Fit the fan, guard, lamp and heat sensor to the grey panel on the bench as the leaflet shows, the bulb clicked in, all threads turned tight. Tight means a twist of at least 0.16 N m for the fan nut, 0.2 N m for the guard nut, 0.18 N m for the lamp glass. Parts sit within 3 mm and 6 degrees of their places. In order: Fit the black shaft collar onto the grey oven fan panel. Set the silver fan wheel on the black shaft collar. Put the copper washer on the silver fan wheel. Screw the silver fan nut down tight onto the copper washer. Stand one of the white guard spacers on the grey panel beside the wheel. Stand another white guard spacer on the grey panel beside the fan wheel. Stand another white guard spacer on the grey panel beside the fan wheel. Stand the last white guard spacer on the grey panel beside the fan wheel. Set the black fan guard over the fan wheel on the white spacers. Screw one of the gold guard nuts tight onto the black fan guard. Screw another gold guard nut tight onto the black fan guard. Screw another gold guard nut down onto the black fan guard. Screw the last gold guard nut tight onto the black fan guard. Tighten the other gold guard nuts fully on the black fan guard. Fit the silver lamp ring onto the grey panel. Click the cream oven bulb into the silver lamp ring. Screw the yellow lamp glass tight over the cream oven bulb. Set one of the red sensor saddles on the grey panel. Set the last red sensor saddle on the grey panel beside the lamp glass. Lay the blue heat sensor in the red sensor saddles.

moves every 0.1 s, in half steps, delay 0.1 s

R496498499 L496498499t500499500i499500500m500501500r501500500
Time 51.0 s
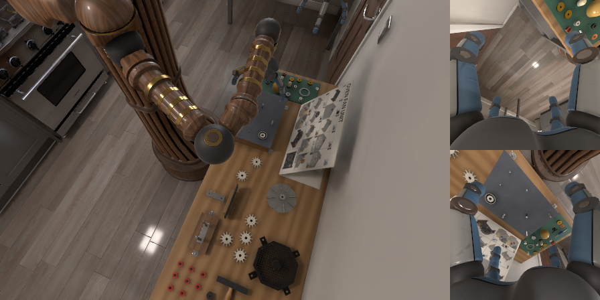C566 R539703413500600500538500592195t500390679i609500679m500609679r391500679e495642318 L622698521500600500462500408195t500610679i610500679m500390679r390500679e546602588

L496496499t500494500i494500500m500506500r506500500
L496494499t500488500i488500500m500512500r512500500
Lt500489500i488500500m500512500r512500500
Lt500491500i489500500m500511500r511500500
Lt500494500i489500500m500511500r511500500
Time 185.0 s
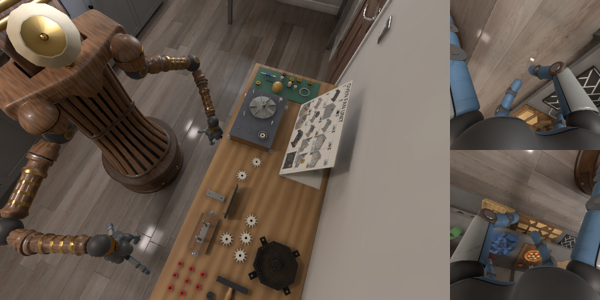C566 R387800258500600500570500572044t500468679i646500657m500532679r354500657e285740272 L479924457499600501540500592028t500524679i646500658m500476679r354500658e443805539

L499606478499466497500
L502598484499470497500
L502582488499482497500
L503566491
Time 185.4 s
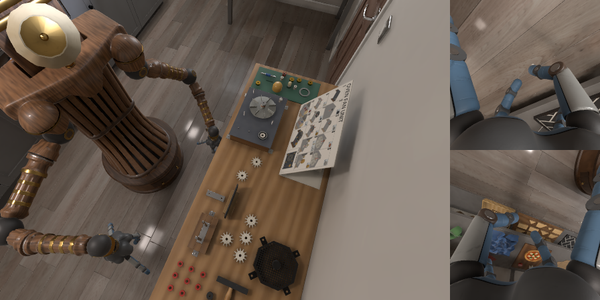C566 R388800258500600500570500572044t500468679i646500657m500532679r354500657e285740272 L478947453499600500517500599028t500524679i646500658m500476679r354500658e436819527

L504544495
L501528496
L501514498
hold
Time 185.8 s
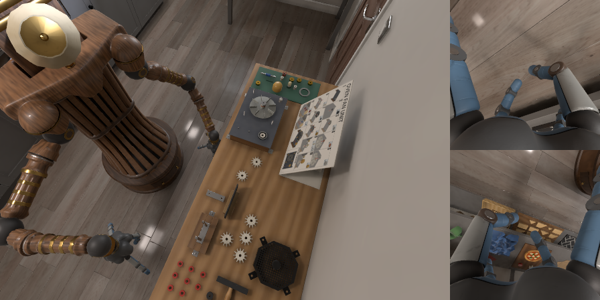C566 R388800258500600500570500572044t500468679i646500657m500532679r354500657e285740272 L479956451500600500516500599028t500524679i646500658m500476679r354500658e436822522

hold
L502498501500500500500
L500500500
L500500500
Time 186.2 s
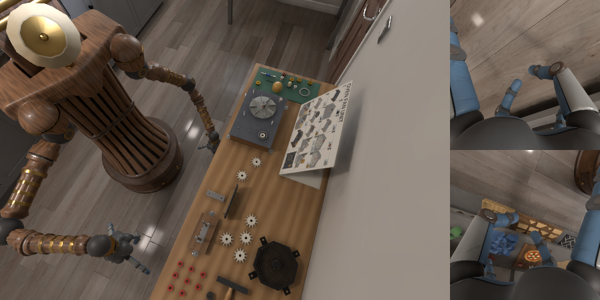C566 R387800258500600500570500572044t500468679i646500657m500532679r354500657e285740272 L479956451500600500516500599028t500524679i646500658m500476679r354500658e436822522

hold
hold
hold
L502500501
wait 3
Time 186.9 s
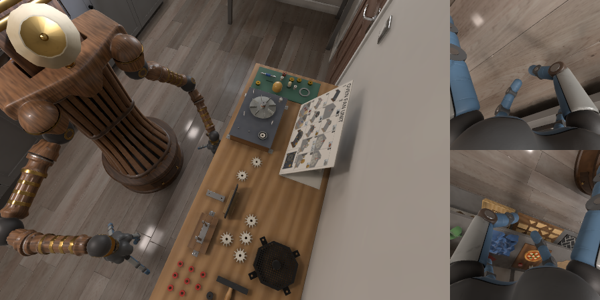C566 R387800258500600500570500572044t500468679i646500657m500532679r354500657e285740272 L479957451500600500516500599028t500524679i646500658m500476679r354500658e436822521

L507522505t500504500m500496500
L514546507
L521558506
L528554500
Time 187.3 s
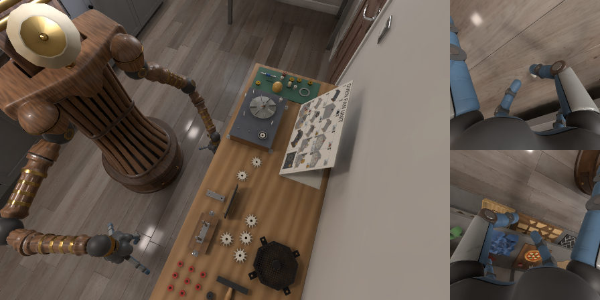C566 R387800258500600500570500572044t500468679i646500657m500532679r354500657e284740272 L481963452500600500516500599034t500527679i646500658m500473679r354500658e436824518

L527538495
L520520492
L512508496
L505502498
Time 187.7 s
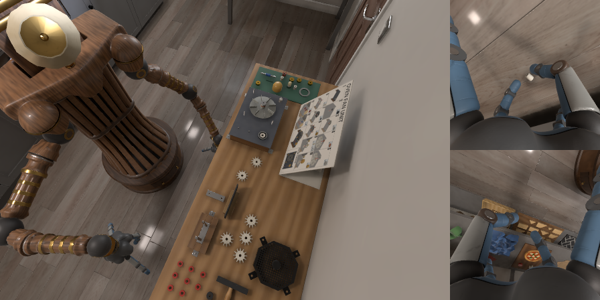C566 R388800258500600500570500572044t500468679i646500657m500532679r354500657e285740272 L487971451500600500516500599036t500528679i646500658m500472679r354500658e439827507

hold
hold
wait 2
L505512491t500497500m500503500
L511526483t500498499m500503499
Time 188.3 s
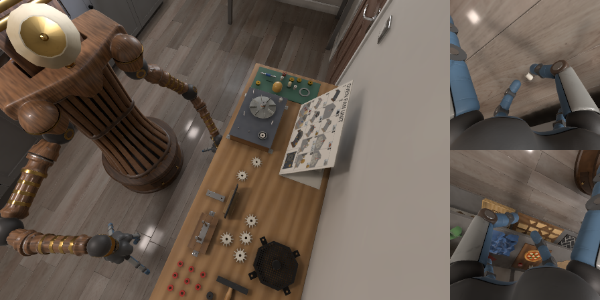C566 R387800258500600500570500572044t500468679i646500657m500532679r354500657e284740272 L487971451500600500516500599036t500528679i646500658m500472679r354500658e439827505

L514534484500498500500t500494498i498500502m500508497r502500502
L518534492t500499500i500500499m500501500r500500499
L514526497t500497499i499500501m500504498r501500501
L509516499t500500501i501500499m500499502r499500499
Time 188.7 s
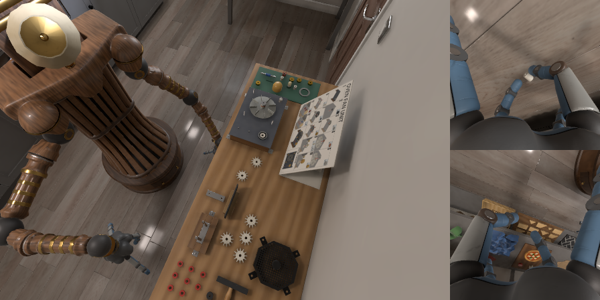C566 R388800257500600500570500572044t500468679i646500657m500532679r354500657e284740272 L490979448499600500515500599027t500524678i644500659m500477678r356500659e441829493

L507506498t500498499i502500498m500502499r498500498
L503502499t500496498i499500501m500507497r501500501
Lt500492496i494500505m500513494r506500505
Li491500507r508500507
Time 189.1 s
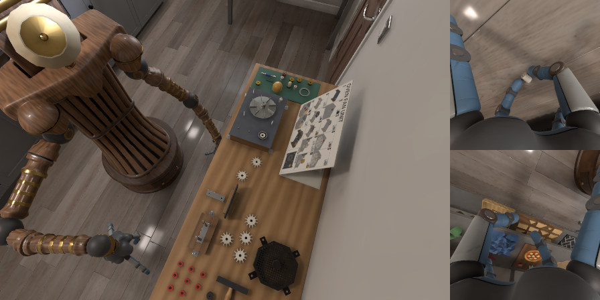C566 R387800258500600500570500572044t500468679i646500657m500532679r354500657e284740272 L491980448500600500515500599023t500522677i643500660m500479677r357500660e442829491

Li491500507m500507497r509500507
Lt500507504i507500494m500489505r494500494
Lt500508505m500487507r490500491
Lt500509505i508500493m500486507r487500489
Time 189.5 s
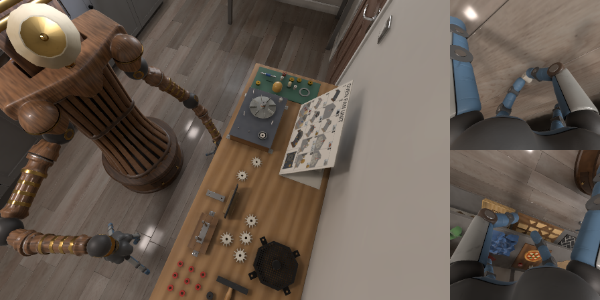C566 R387800258500600500570500572044t500468679i646500657m500532679r354500657e284740272 L491980448500600500515500599013t500518676i636500666m500486675r366500667e442829491

Lt500509505i504500496m500493504r490500491
Lt500508504m500493503
Lt500508503r496500496
Lt500507503
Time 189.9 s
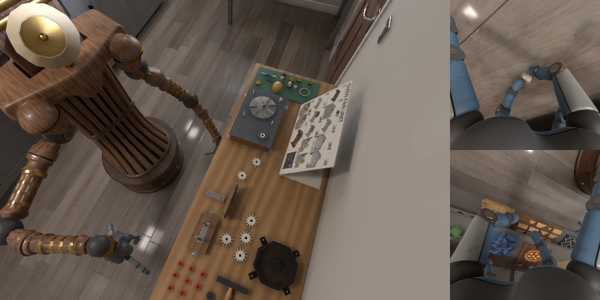C566 R387800257500600500570500572044t500468679i646500657m500532679r354500657e284740272 L492980448500600500515500599023t500521678i645500658m500479678r356500660e442829491

Lt500507503
L499502504t500502503m500498502r497500497
Lt500497501m500503501
Lt500496500m500504500r497500497
Lt500494500m500506500
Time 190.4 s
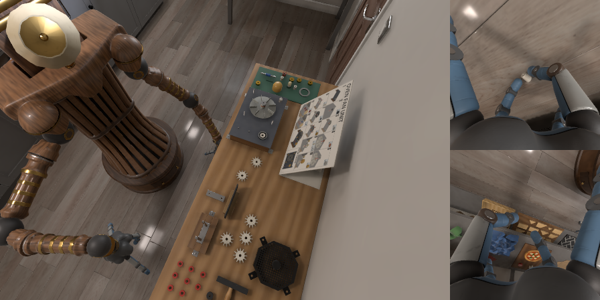C566 R387800257500600500570500572044t500468679i646500657m500532679r354500657e284740272 L492979448500600500515500599023t500521680i646500658m500478680r357500661e442829492

Lt500494499m500507499
Lt500495500
Lt500494500m500507499
Lt500495500m500508499
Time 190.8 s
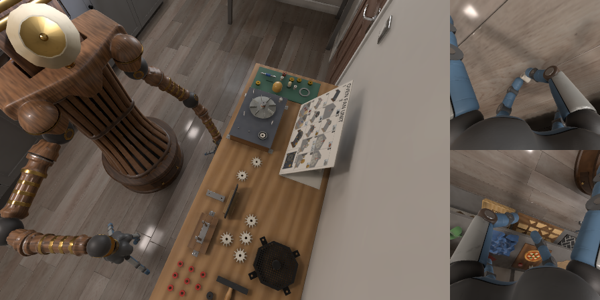C566 R387800257500600500570500572044t500468679i646500657m500532679r354500657e284740272 L492979447500600499515501599013t500514679i646500658m500481680r358500661e442829492

Lt500499499m500504498
Lt500497497i498500502m499509495r498500498
Lt500495496i494500505m499511493r501500500
Li492500506r503500502
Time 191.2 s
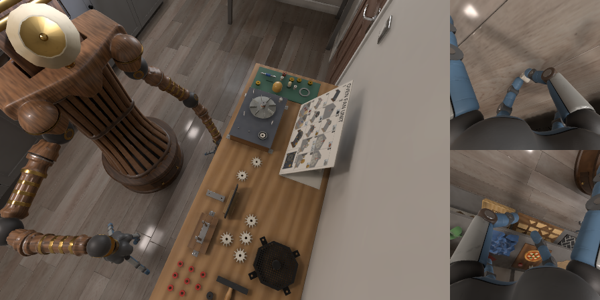C566 R387800257500600500570500572044t500468679i646500657m500532679r354500657e284740272 L492979447500600499515501599011t500513679i646500658m500482680r358500661e442829492

Li492500506m500510495r502500502
Li493500505r500501500
Li495500504r498500499
Li495500504r499500499
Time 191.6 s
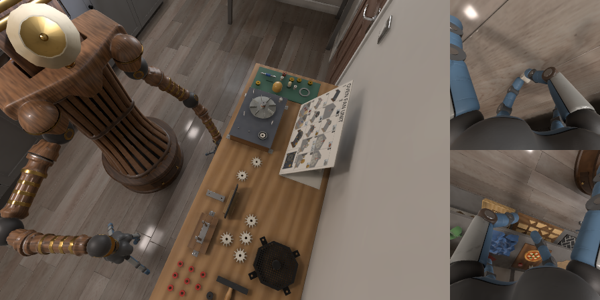C566 R387800257500600500570500572044t500468679i646500657m500532679r354500657e285740272 L492980448500600499515501599010t500512679i637500664m500483679r364500666e442829492

L494494504i495500504
L485484505500500500500
L473476505i496500502m500509496r502500501
L460472504i498500501r503500502
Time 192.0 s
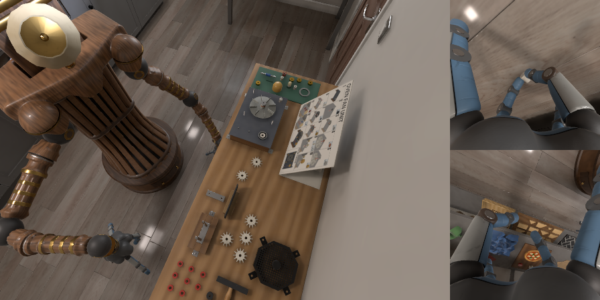C566 R388800258500600500570500572044t500468679i646500657m500532679r354500657e285740272 L490978448500600500515500599010t500512679i631500669m500483679r364500666e441829495

L453474506r504500502
L455480507r504500503
L466486505
L478490502r503500502
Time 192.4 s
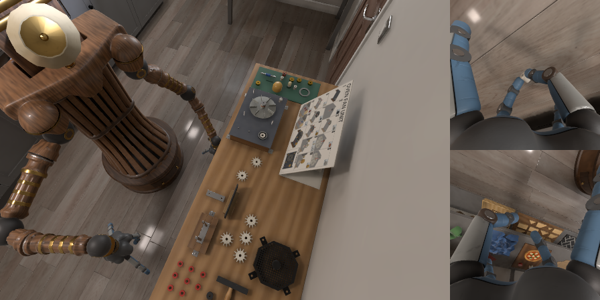C566 R387800258500600500570500572044t500468679i646500657m500532679r354500657e284740272 L480972450501600499515501599010t500512679i629500670m500483680r368500669e434828509

L489494502502500501500
Lr501500500
hold
hold
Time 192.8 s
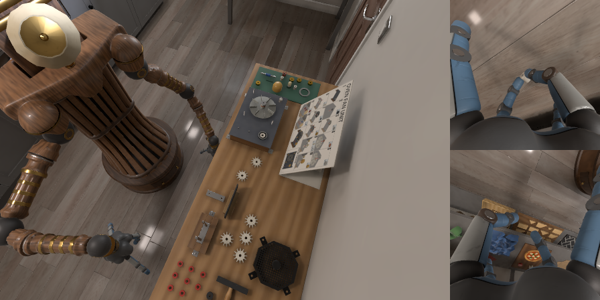C566 R387800258500600500570500572044t500468679i646500657m500532679r354500657e284740272 L478971450500600500515500599010t500512679i629500670m500483680r371500670e434828510

L498474506
L500444511500502500500
L503412514500516500500
L501388515500530500500
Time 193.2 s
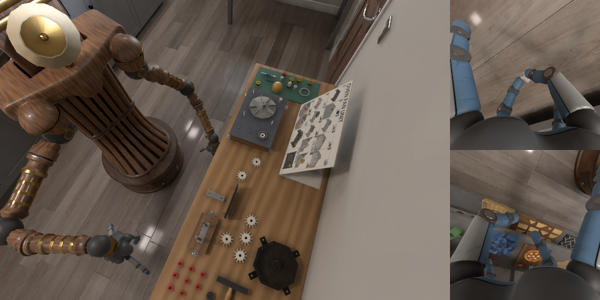C566 R388800258500600500570500572044t500468679i646500657m500532679r354500657e285740272 L478963451501600500517500599010t500512679i629500670m500483680r370500670e434826515

L501372520499538502500
L501366522499542502500
L503364520499542502500
L503366520501542503500
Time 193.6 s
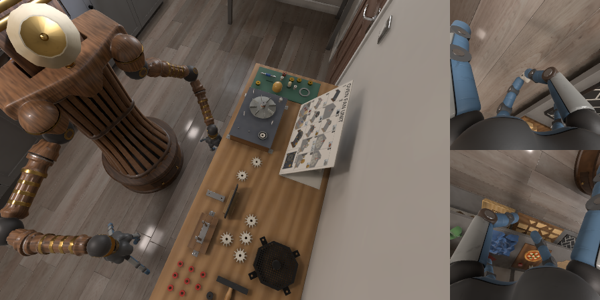C566 R387800258500600500570500572044t500468679i646500657m500532679r354500657e285740272 L479932456502600500548499588010t500512679i629500670m500483680r370500670e443806538

L507366522501542503500
L509364522499542502500
L512364524499542504500
L514366525501544503500e549380533
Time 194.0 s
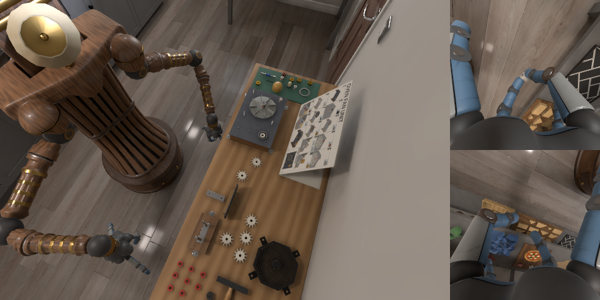C566 R388800258500600500570500572044t500468679i646500657m500532679r354500657e285740272 L480906460501600500570499572010t500512679i629500670m500483680r370500670e451790547

L517366523501544503500
L517366523499542502500
L519366524499542502500
L518366526501542503500
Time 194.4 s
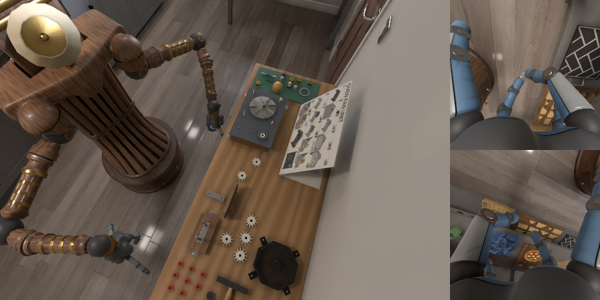C566 R388800258500600500570500572044t500468679i646500657m500532679r354500657e285740272 L484874466501600500591499542010t500512679i629500670m500483680r370500670e459757556

L517364523501542503500
L516364519499542502500
L515364516499542502500
L515364516499542502500
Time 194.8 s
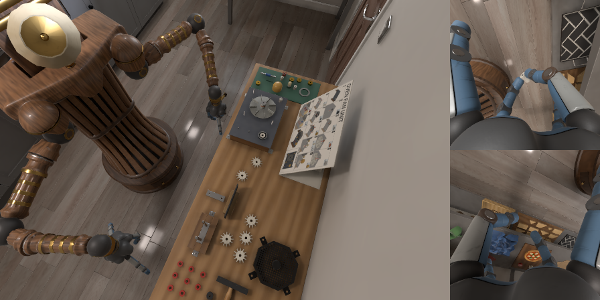C566 R388800258500600500570500572044t500468679i646500657m500532679r354500657e285740272 L488844470501600500599499512010t500512679i629500670m500483680r370500670e458730560

L514364514499542502500
L513362511499542502500
L512362509500542500500
L511362506500542500500e465422502
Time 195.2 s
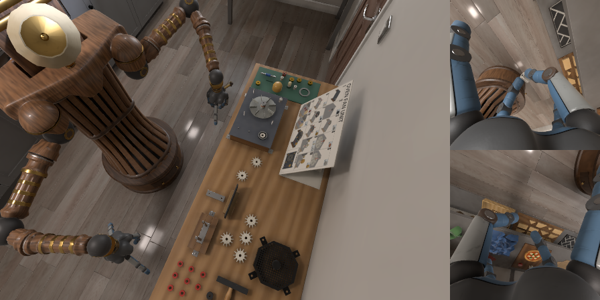C566 R388800258500600500570500572044t500468679i646500657m500532679r354500657e285740272 L491815473501600500598499480010t500512679i629500670m500483680r370500670e451706562

L509362503499542502500
L510364502499540502500e473464505
L509364499499526502500e486504510
L509362499499512502500e499524508
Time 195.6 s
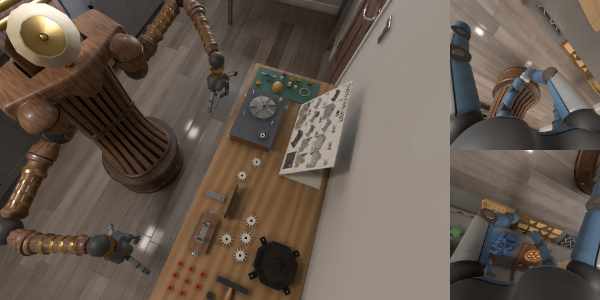C566 R387800258500600500570500572044t500468679i646500657m500532679r354500657e285740272 L493789473500600500590500456010t500512679i629500670m500483680r370500670e445697563

L509362499e510522502
L507364498e511490487
L508364496e504454478
L511362493502500501500e517462472
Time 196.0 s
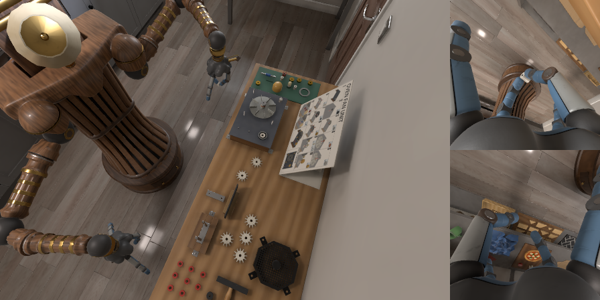C566 R388800258500600500570500572044t500468679i646500657m500532679r354500657e285740272 L495756473500600499589500454010t500512679i629500670m500483680r370500670e443696564

L527366485e541476460
L548380475
L573404463
L597430451
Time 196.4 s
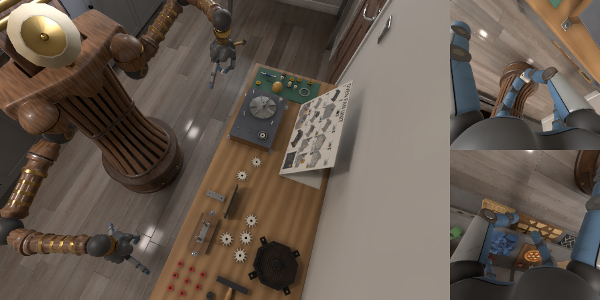C566 R388800258500600500570500572044t500468679i646500657m500532679r354500657e285740272 L505730468500600500589500453010t500512679i629500670m500483680r370500670e452689553

L613462442
L619486440
L613498442
L602504449
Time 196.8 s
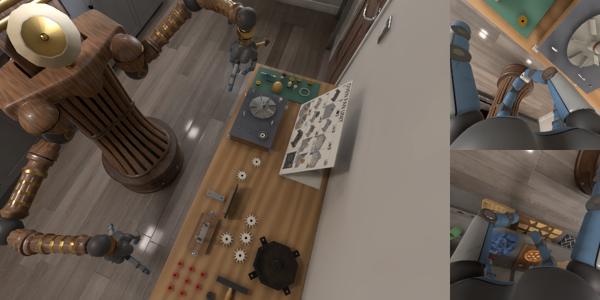C566 R388800258500600500570500572044t500468679i646500657m500532679r354500657e285740272 L530726456498600500588502453010t500512679i629500670m500483680r370500670e468686533

L579520461
L553538473e527512461
L528540487e513508483
L510528495e507512498
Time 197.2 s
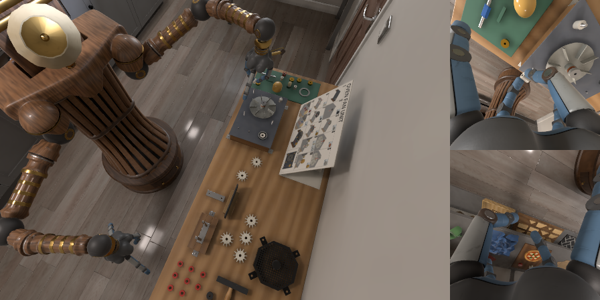C566 R388800258500600500570500572044t500468679i646500657m500532679r354500657e284740272 L543733449499600501588502453010t500512679i629500670m500483680r370500670e475688524

L500516500
hold
hold
hold
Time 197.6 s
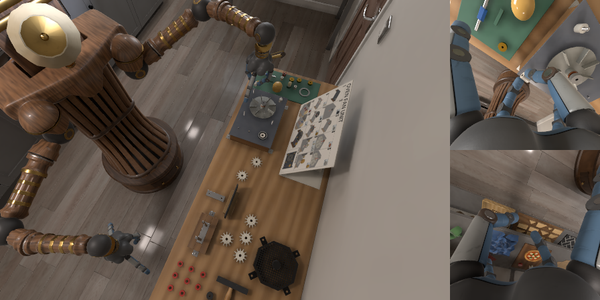C566 R388800258500600500570500572044t500468679i646500657m500532679r354500657e284740272 L543735449500600500588500453010t500512679i629500670m500483680r370500670e475689525

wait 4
L495508496i499500501r501500501
L495518490i498500501r503500502
L496516488i496500502r504500502
L495508490i495500502r505500503
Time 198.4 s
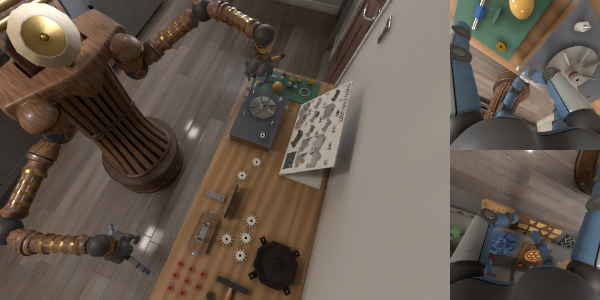C566 R388800258500600500570500572044t500468679i646500657m500532679r354500657e284740272 L543737448500600500588500453010t500512679i629500670m500483680r371500670e476690525

L494500493i496500502m501508496r504500502
L493498495
L495496496
L497494497m500508496
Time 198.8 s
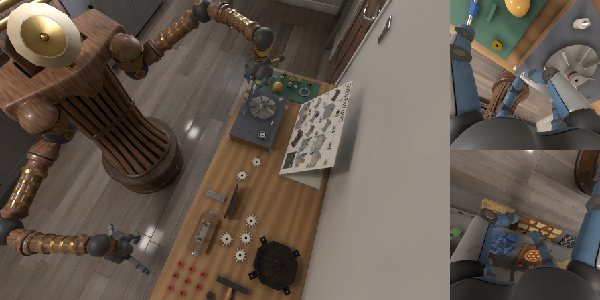C566 R388800258500600500570500572044t500468679i646500657m500532679r354500657e284740272 L542738446500600500589500453010t500512679i624500673m501483680r376500673e476690524

L495494496i501500500r499500500
L495494496m498507497
L495494496i502500499r499500499
L495494496r499500499
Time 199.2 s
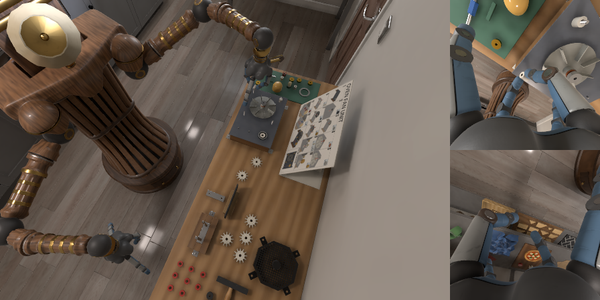C566 R388800258500600500570500572044t500468679i646500657m500532679r354500657e284740272 L542737445500600500589500453009t500512679i624500673m502483680r376500673e476690523

L495496496t500496498i502500499r498500499
L495496496t500497498i503500498m499505497r496500498
L496496494i504500498r496500498
L496496494i504500498r496500498
